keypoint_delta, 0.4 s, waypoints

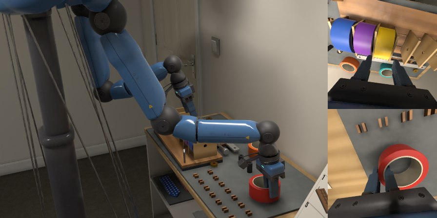R 306 759 1118, 10 99 3, -30 0 95, 17. L 72 634 1554, 29 95 6, -31 3 95, 52. Base. Camera 814, -2 37 93, 100 7 0

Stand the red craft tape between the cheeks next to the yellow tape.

R482431536487500540497496507 L500500500 B500500500
